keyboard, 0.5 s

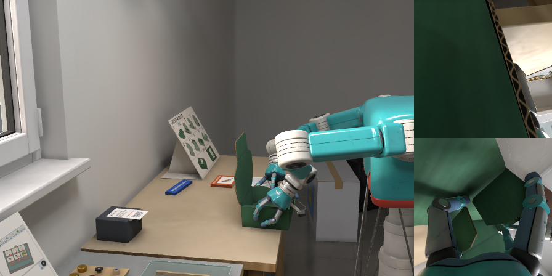R 242 623 1832, -15 74 -65, -17 -67 -72, 92, tips 0 -38 122, 85 0 117, 0 68 123, -94 0 111. L 172 630 1617, -64 77 0, 39 33 -86, 32, tips 0 21 123, 31 0 123, 0 -24 123, -22 0 123. Base. Camera 1410, 0 21 98, 100 1 0

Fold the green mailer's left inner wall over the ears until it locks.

R> z2 thumb 0 -1 2 index 0 -1 -1 L> d18 r10 s2 i2 l13 x5 index -4 0 -1 middle 0 1 0
